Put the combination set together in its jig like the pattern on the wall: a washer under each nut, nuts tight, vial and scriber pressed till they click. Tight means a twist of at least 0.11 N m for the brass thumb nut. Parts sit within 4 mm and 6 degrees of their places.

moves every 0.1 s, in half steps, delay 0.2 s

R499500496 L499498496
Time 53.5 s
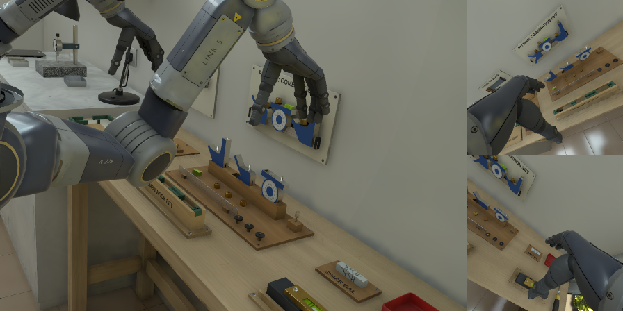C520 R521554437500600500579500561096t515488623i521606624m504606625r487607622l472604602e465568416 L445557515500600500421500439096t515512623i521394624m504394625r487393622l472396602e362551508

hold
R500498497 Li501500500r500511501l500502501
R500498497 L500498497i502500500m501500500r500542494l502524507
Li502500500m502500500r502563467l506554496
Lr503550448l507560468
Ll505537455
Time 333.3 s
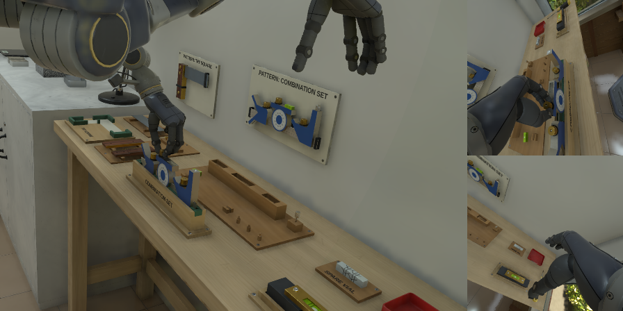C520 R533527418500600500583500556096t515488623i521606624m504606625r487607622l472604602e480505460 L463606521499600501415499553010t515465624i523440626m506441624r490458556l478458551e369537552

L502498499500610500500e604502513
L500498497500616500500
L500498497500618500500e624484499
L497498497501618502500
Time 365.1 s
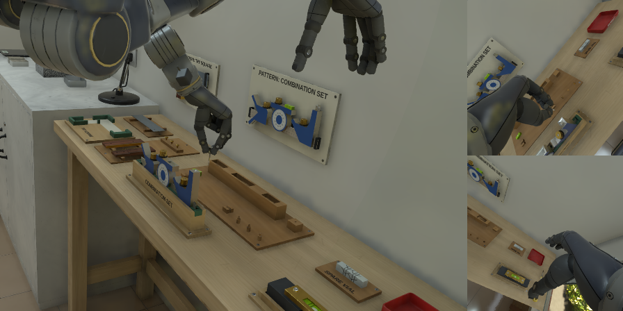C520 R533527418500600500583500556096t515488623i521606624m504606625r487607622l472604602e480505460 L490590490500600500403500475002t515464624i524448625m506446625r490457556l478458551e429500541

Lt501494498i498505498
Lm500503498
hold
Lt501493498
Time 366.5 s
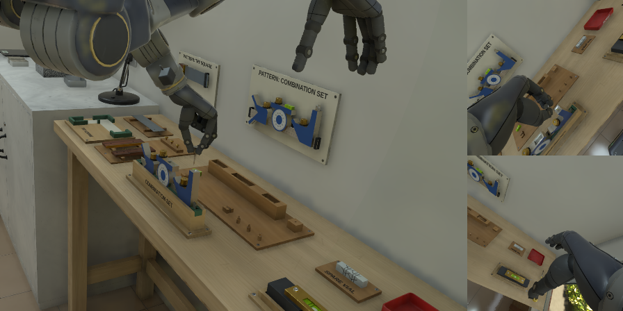C520 R533527418500600500583500556096t515488623i521606624m504606625r487607622l472604602e480505460 L485590489500600500403500475002t515464624i524449625m506446625r490457556l478458551e426501543

L502510499497500497500
L502510499497500497500
L500510497e503508500
L499510498e504504499
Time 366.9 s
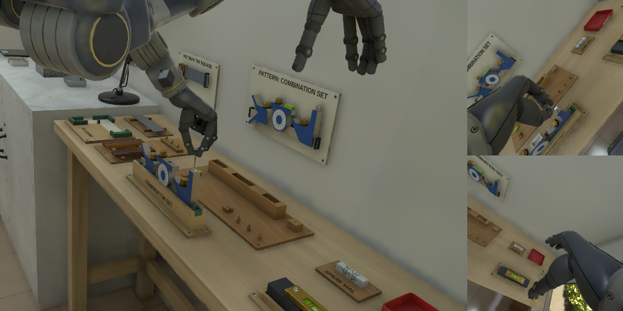C520 R533527418500600500583500556096t515488623i521606624m504606625r487607622l472604602e480505460 L485592489501600498403501475002t515464624i524449625m507446625r490457556l478458551e426503544

L499510498
L497510497
L497510497
L499510498i498507498
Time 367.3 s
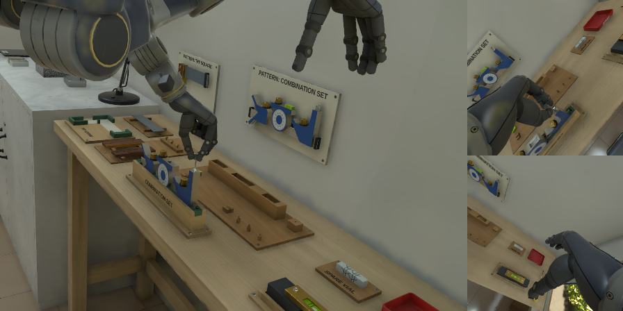C520 R533527418500600500583500556096t515488623i521606624m504606625r487607622l472604602e480505460 L485594489502600498403501475002t515464624i524449625m507446625r490457556l478458551e426505544

L497510500i498507497
L497510500
L497510500
L499510498
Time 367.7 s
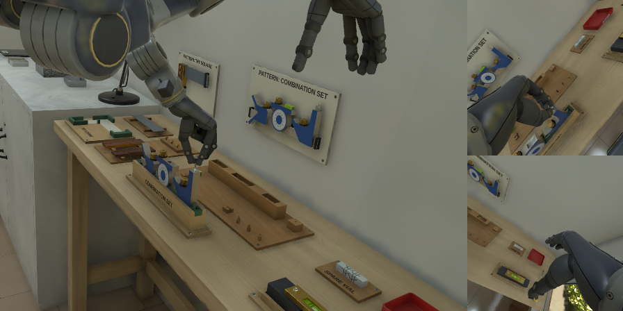C520 R533527418500600500583500556096t515488623i521606624m504606625r487607622l472604602e480505460 L485597488502600498403501475002t515464624i524449626m507446625r490457556l478458551e427507544

L499510498
L499510498t502490497m499504499
L499506498
hold
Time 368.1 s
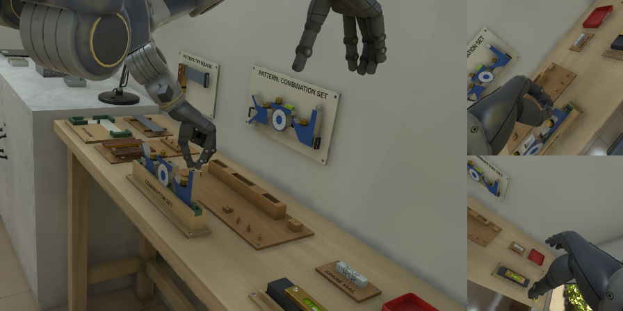C520 R533527418500600500583500556096t515488623i521606624m504606625r487607622l472604602e480505460 L485599489502600498403501475002t515464624i524449625m507446625r490457556l478458551e428510544

Li497507497
hold
Lt502492498i498505498m500503499
Lt501497499i500502499m500501499
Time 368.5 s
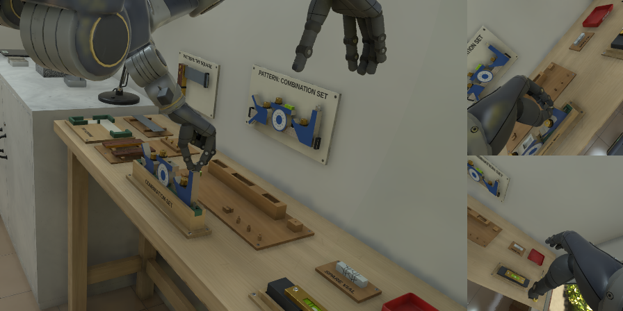C520 R533527418500600500583500556096t515488623i521606624m504606625r487607622l472604602e480505460 L485600488502600498403501475001t515464624i524449625m506446625r490457556l478458551e428511545

Lt500501500i501500500m500499500
Lt500502500i501498500m500498500
L499498498t500503500i500497500m500497500
Lt500504500i500496500m500496500
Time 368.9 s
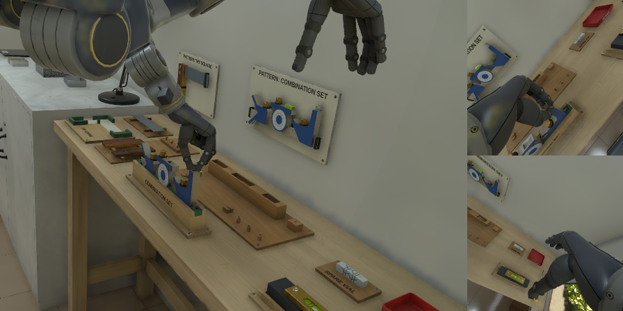C520 R533527418500600500583500556096t515488623i521606624m504606625r487607622l472604602e480505460 L485600488502600498403501475003t515465624i524449625m506446625r490457556l478458551e428511545

Lt500505500i500489500m500492500r500502503l500501501
Lt500502500i500491500r500502506l501502505
Lr500502506l500502504
Li499498500m501499500r500500503l501502504
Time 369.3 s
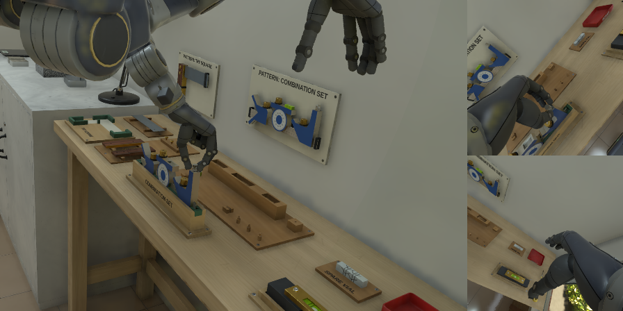C520 R533527418500600500583500556096t515488623i521606624m504606625r487607622l472604602e480505460 L485600488502600498403501475013t515470624i525443625m506441625r490458557l478458551e428511545

Lr500500502l500501504
L497498500r500500502
L497496500l500500503
L499488498r500500502
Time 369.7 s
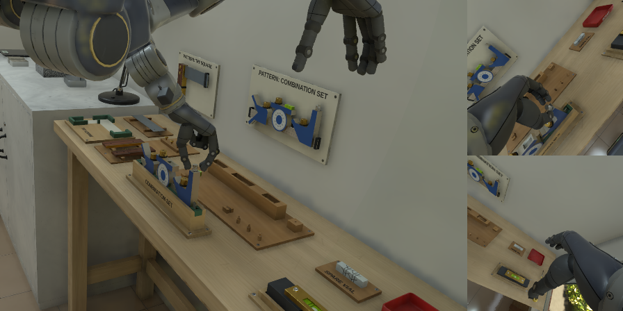C520 R533527418500600500583500556096t515488623i521606624m504606625r487607622l472604602e480505460 L485600488502600498403501475018t515470624i524437625m506436625r490460562l479461557e428511545

L497478497r500500502e496476498
L497474497e495472497
L497476497e493476498
L499484498
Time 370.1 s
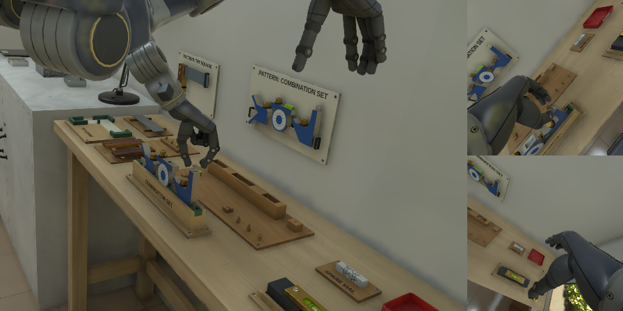C520 R533527418500600500583500556096t515488623i521606624m504606625r487607622l472604602e480505460 L485598489502600498403501475018t515470624i524437625m507436625r490460565l478461559e427508544

hold
hold
hold
Lt500501501i500498501
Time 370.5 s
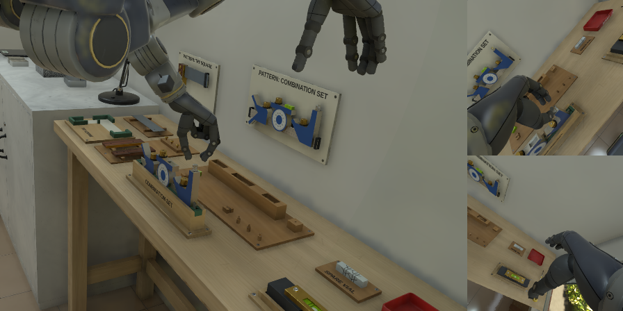C520 R533527418500600500583500556096t515488623i521606624m504606625r487607622l472604602e480506460 L485594488502600498403501475018t515470624i524437625m507436625r490460566l478461560e426505544

Lt500508502i499489503m499506496
Lt500523502i498474502m498518479
Lt500534499i496466499m499518463
Lt500533497i493471496m499511462
Li494483496m501503476
